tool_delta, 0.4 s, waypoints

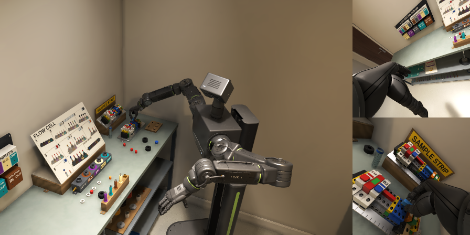R -221 1097 1868, -1 100 0, -94 0 35, 3, tips 13 32 104, 20 48 105, 5 48 105, -9 36 47, -18 35 43. L 60 842 798, 0 100 0, 98 0 21, 81, tips 13 10 103, 18 -89 104, 3 -90 105, -11 -90 102, -24 -88 86. Base. Camera 1193, 4 49 87, 100 -8 0

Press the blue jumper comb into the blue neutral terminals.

R500499503499501502497t502518493i498492496m499491496r500500500l500500500 L500500500 B500500500
